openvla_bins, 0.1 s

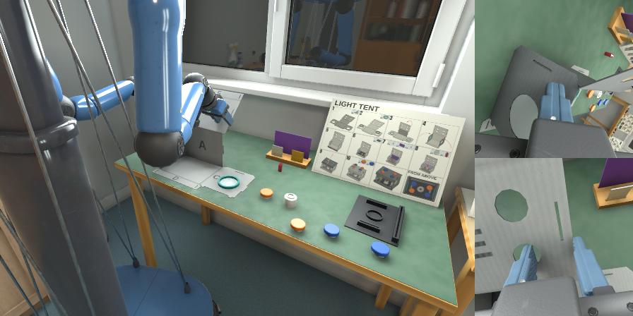R -50 -146 993, 36 35 87, 85 25 -45, 46. L -260 -130 1080, 68 70 20, 70 -55 -46, 0. Base. Camera 528, 2 -88 -47

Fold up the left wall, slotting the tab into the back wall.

128 128 128 128 128 128 16 130 129 127 128 128 128 1 128 128 128
